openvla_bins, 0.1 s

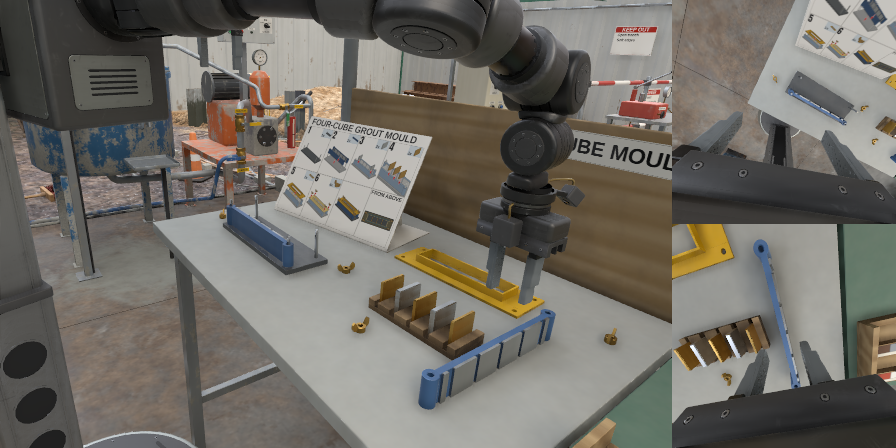R 252 92 670, -4 93 36, 59 31 -75, 44. L -278 -386 1104, -4 93 36, 79 25 -56, 110. Base. Camera 1277, 4 -93 -36

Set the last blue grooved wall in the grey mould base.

127 135 131 128 128 128 102 128 128 128 128 128 128 255 128 128 128
